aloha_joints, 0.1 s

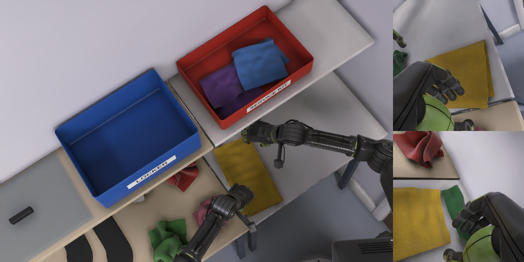R joints 56 28 -56 87 46 -60 8, 601 -82 102, 16 -2 -99, 78 62 11, 33, tips 15 23 124, 21 71 126, 4 71 125, -13 71 122, -27 74 109. L joints 84 41 -100 105 83 -50 -11, 448 90 81, 3 17 -98, -27 95 16, 38, tips 15 -20 124, 21 -73 125, 4 -73 125, -13 -74 122, -28 -75 109. Torso joints 408. Base. Camera 51 321 1932, 36 -13 -92, -55 -83 -10
[1.465, 0.714, -1.742, 1.840, 1.440, -0.869, -0.184, 0.40, 0.015, -0.020, 0.124, 0.021, -0.073, 0.125, 0.004, -0.073, 0.125, -0.013, -0.074, 0.122, -0.028, -0.075, 0.109, 0.973, 0.487, -0.980, 1.517, 0.807, -1.045, 0.144, 0.35, 0.015, 0.023, 0.124, 0.021, 0.071, 0.126, 0.004, 0.071, 0.125, -0.013, 0.071, 0.122, -0.027, 0.074, 0.109, 0.408, 0.000, 0.000, 0.000]

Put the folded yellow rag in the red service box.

[1.470, 0.739, -1.747, 1.867, 1.378, -0.808, -0.035, 0.39, 0.015, -0.020, 0.124, 0.021, -0.074, 0.125, 0.004, -0.074, 0.126, -0.013, -0.073, 0.122, -0.028, -0.075, 0.109, 0.974, 0.487, -0.980, 1.518, 0.808, -1.047, 0.144, 0.34, 0.015, 0.023, 0.124, 0.021, 0.071, 0.126, 0.004, 0.071, 0.125, -0.013, 0.072, 0.122, -0.027, 0.074, 0.109, 0.407, 0.000, 0.000, 0.000]
